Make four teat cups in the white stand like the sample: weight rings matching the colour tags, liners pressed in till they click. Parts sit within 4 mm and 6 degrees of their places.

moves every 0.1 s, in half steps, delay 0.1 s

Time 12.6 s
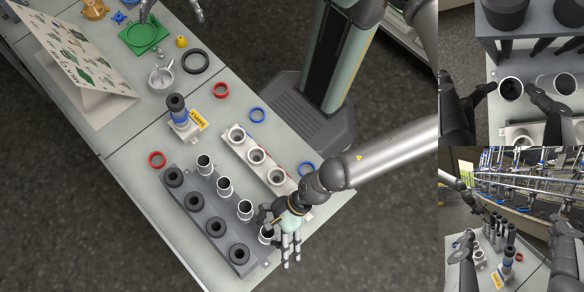C568 R458712427505508400403479494126t500425645i523574647m500574647r477574647e485760539 L518778300458586473447500584046t500533645i523399630m500470647r477399630e613680339

Lt500488497i500501501m500517495r500501501
Lt500479493i500504503m500530488r500504503
L500494503t500473490i500507505m500538483r500507505
L500480503i500507505r500507505
L501462502t500473490i500506505r500506505
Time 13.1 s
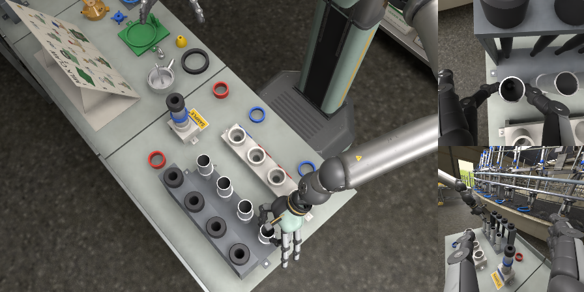C568 R458712427505508400402479494126t500425645i523574647m500574647r477574647e485760539 L518778300458586473447500584033t500528644i523404635m500476645r477404635e613680339

L503434503i500507504r500507504
L503412510500498500500i500507504r500507504
L504402527500494500500t500474490i500506504r500506504
L509406549500490500500i500507504r500507504e520464509
L506426573502488499500e512464508
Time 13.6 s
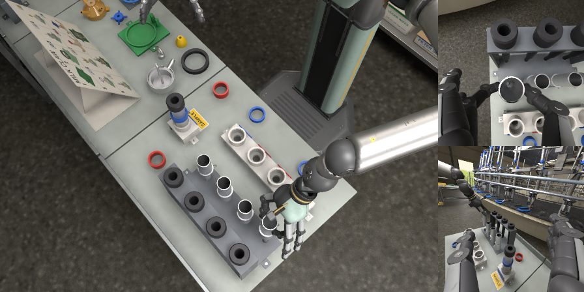C568 R458712427505508400403479494126t500425645i523574647m500574647r477574647e485760539 L519758303458586471444500583033t500527644i523413641m500476646r477413641e618674341

L499446591502488499500
L489468600499488498500t500475490i500504502r500504502
L476482603500486500500
L463494603502486499500i500504501r500504501
L455502599502486499500e399466500
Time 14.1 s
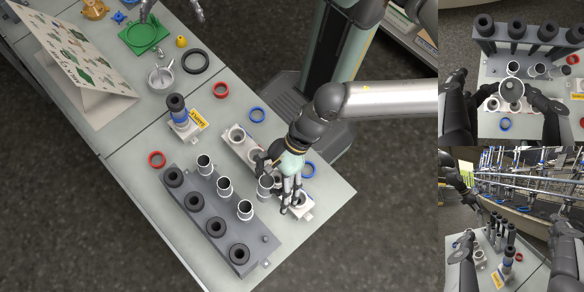C568 R458712427505508400403479494126t500425645i523574647m500574647r477574647e485760539 L516748328462586467434500575033t500527644i523420644m500476646r477420644e616667342

L448510597500486500500e381468507
L443514591500486500500e374476513
L439516586500486500500e364486523
L435518584500486500500e366490532
L434520577500488500500e377498539
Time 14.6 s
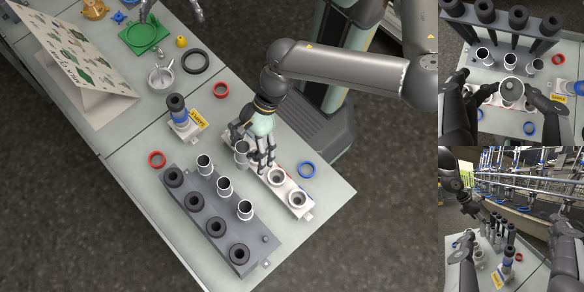C568 R458712427504508400402479494126t500425645i523574647m500574647r477574647e485760539 L500752352467586462425500566033t500527644i523423645m500476646r477423645e585660344

L438518569500490500500e391504543
L454514551500494500500
L473508533501496502500
L490502513501498502500
hold
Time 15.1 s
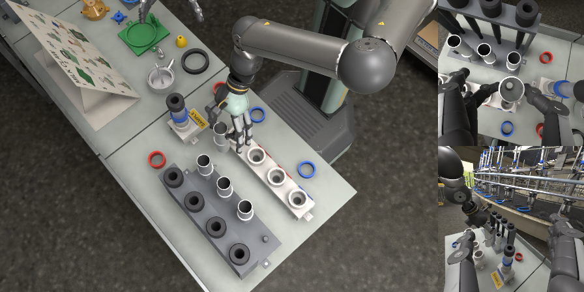C568 R457712428505508400402479494126t500425645i523574647m500574647r477574647e485760539 L487756366469586460420500561033t500527644i523423645m500476646r477423645e560661353

L504498499
hold
hold
hold
L506498501
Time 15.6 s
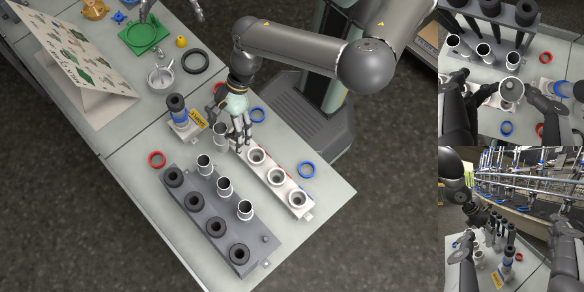C568 R457712427505508400402479494126t500425645i523574647m500574647r477574647e485760539 L487757366469586460421500561033t500527644i523423645m500476646r477423645e559661354

hold
hold
hold
hold
L514496511
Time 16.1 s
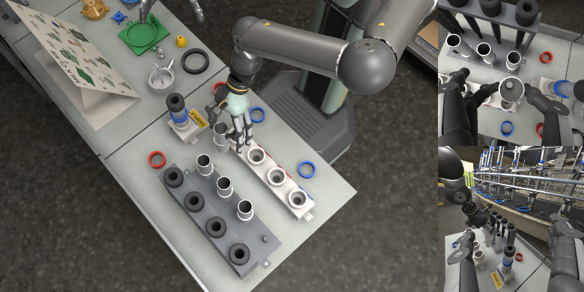C568 R458712427505508400402479494126t500425645i523574647m500574647r477574647e485760539 L487757366469586460421500561033t500527644i523423645m500476646r477423645e559661354

L528498528e493480511
L545502549e483466524
L554506559
L542514545
L525520524
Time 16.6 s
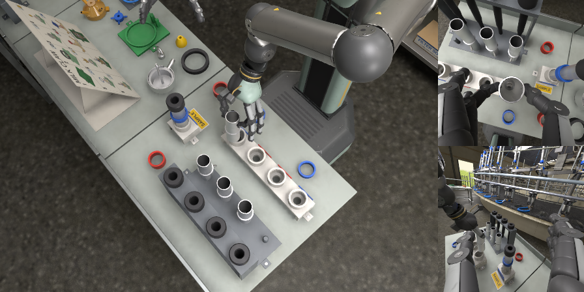C568 R458712428505508400402479494126t500425645i523574647m500574647r477574647e485760539 L497758376469586460421500561033t500527644i523423645m500476646r477423645e557656357

L511526507
L504528502
L503532500
L503534500t500481494m500529489
L503526500t500493498m500510497
